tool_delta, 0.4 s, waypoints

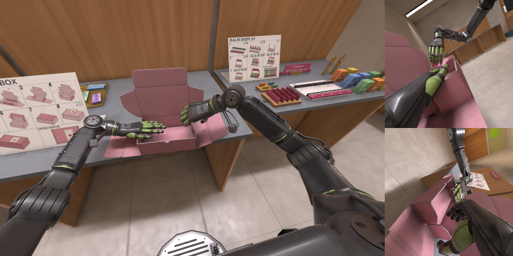R 4 418 447, -17 86 48, -97 -6 -24, 60, tips 16 5 123, 21 81 125, 4 80 125, -12 81 121, -27 82 109. L -201 495 394, 52 85 -5, -84 50 -22, 28, tips 56 -104 74, 26 -141 100, 4 -154 102, -17 -145 98, -40 -124 84. Base. Camera 1355, 0 71 70, 100 0 0

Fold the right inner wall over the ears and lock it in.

R468445436492517510492t500507501i500500500m500500500r500500500l500501500 L501509515501504498501t503501501i500497496m500500500r500500500l500500501 B500500500
